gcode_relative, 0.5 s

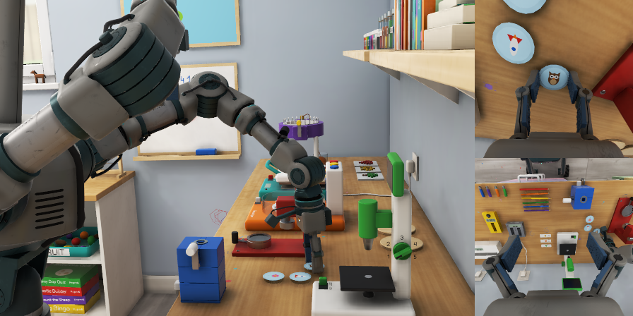R 309 59 427, 0 0 -100, 0 100 0, 96. L 563 331 17, 6 1 -100, -29 96 -1, 43. Camera 575 -882 505, -14 97 -19, 99 14 -5

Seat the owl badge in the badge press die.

T2 G91 G1 X-11.2 Y2.6 Z22.7 A-0.1 B0.1 C-0.5 S37.7
